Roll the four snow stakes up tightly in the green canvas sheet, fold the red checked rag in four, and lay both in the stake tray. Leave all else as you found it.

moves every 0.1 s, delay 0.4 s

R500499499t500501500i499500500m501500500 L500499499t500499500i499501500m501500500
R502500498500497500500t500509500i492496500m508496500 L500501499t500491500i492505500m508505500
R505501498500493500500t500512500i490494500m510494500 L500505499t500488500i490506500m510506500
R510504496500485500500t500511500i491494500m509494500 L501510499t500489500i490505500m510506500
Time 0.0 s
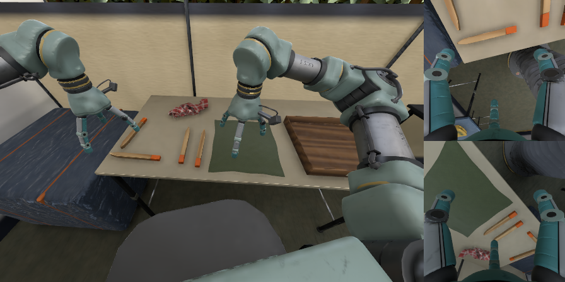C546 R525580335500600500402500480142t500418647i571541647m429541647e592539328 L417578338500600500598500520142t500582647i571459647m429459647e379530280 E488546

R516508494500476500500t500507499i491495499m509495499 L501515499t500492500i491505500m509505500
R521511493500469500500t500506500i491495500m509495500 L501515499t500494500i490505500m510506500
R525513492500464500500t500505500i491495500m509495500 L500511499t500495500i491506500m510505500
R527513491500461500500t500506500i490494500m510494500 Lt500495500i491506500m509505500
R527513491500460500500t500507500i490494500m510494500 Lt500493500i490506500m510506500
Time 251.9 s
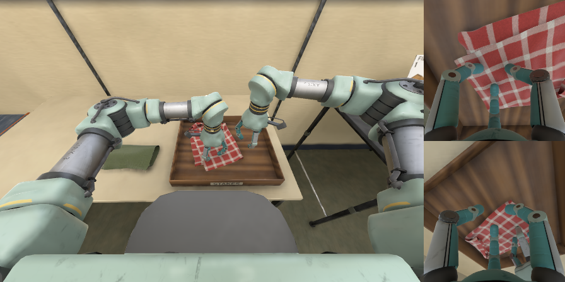C551 R540609345500600500415500447044t500470647i526515647m474515647e602545314 L502624339500600500452500587044t500530647i526485647m474485647e433564325 E500550

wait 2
L499500499
hold
L499501499
L499501499
L499502499
hold
L499501499
L498501501500502499500
L496501503500504499500
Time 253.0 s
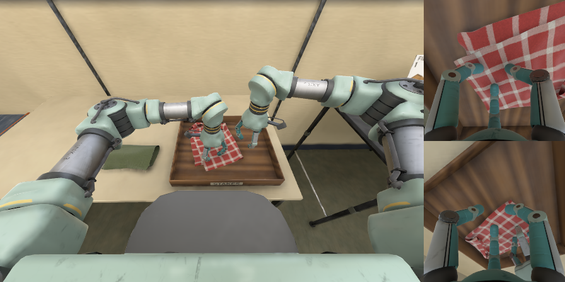C551 R540609345500600500415500447044t500470647i526515647m474515647e602545314 L502624339500600500452500587044t500530647i526485647m474485647e433565325 E500550

L493501505500506500500
L490501507500508500500
L489501508500509500500
L489501509500510500500i500501500
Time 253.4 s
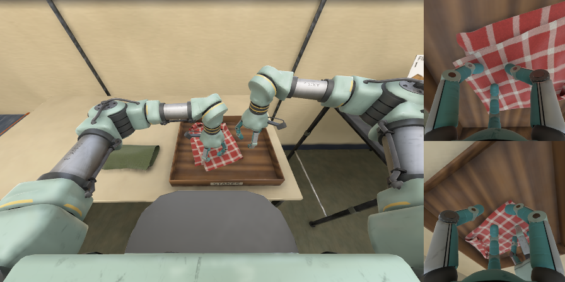C550 R540609345500600500415500447044t500470647i526515647m474515647e602545314 L502625339500600500452500588044t500530647i526485647m474485647e433565324 E500550

L489501509500510500500
L489501510500510500500
L488500509500510500500
L488500509500510500500i501501500
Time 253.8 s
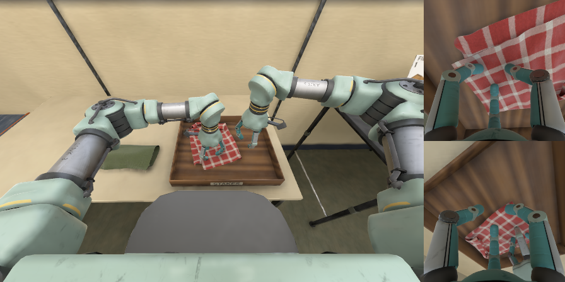C550 R540609345500600500415500447044t500470647i526515647m474515647e602545314 L499626341500600500459500591044t500530647i526484647m474485647e431564324 E500550

L489501508501509500500m500500499
L490501507501508500500i502501500
L493500505501506500500i502501500
L495500503
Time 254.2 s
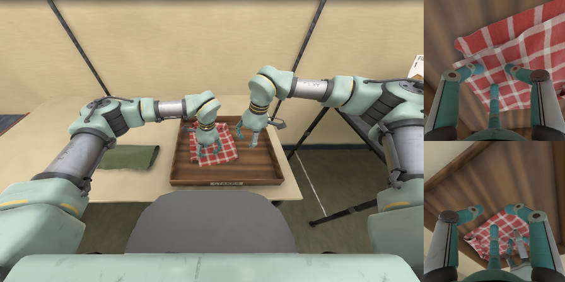C550 R540609345500600500415500447044t500470647i526515647m474515647e602545314 L496626344500600499469501595043t500530647i525485647m474485647e429563324 E500550

L497500501500502500500
hold
Lt500501500m500500501
Li502500501
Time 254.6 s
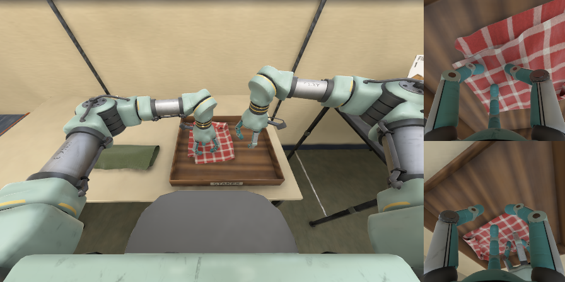C550 R540609345500600500415500447044t500470647i526515647m474515647e602545314 L494626347500600500476500597043t500530646i525485646m474485646e427562324 E500550

hold
L499498499t500505500i506498501m497498500
L499495499m496497500
L498489498t500503500i506497501m496497500
L496481496
L491478491500498500500t500499500i500499500m500501500
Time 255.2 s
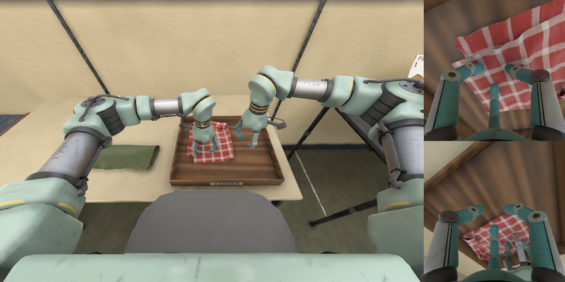C550 R540609345500600500415500447044t500470647i526515647m474515647e602545314 L493626347500600500478500597044t500530646i526486646m474485647e427562324 E500550

L484481484500497500500i498500499m501501500
L477487478500496500500
L471493473500495500500
L469498472500495500500i499500500
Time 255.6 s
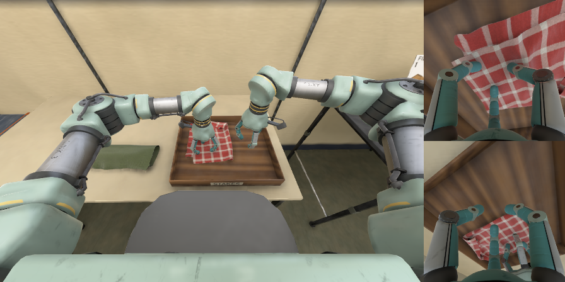C551 R540609345500600500415500447044t500470647i526515647m474515647e602545314 L493623346500600500477500597054t500534646i532483647m470482647e426559324 E500550

L470502473500495500500
L475506477500496500500
L483512484
L490514490
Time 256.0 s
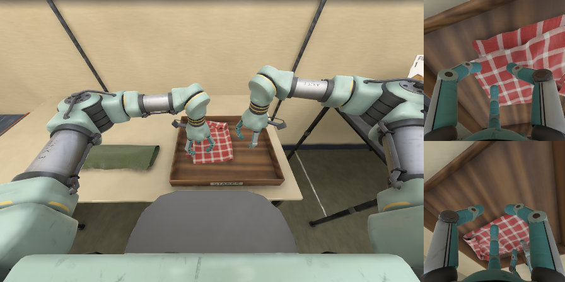C551 R540609345500600500415500447044t500470647i526515647m474515647e602545314 L486619341500600500473500596051t500533646i530483646m471483647e417558321 E500550

L495514494
L497510497
hold
hold
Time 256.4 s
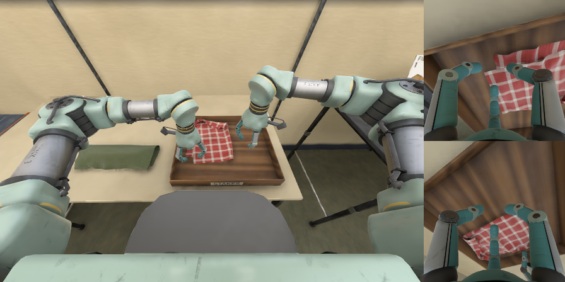C550 R540609345500600500415500447044t500470647i526515647m474515647e603545314 L479621335500600500470500595051t500533646i529483646m471483647e411561319 E500550

L500500499
hold
hold
hold
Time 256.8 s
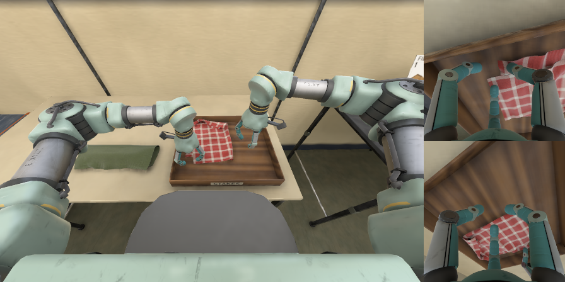C551 R540609345500600500415500447044t500470647i526515647m474515647e602545314 L478625334500600500469500595051t500533646i529483646m471483647e410562318 E500550

hold
L501499499
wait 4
L500500499
L500501499
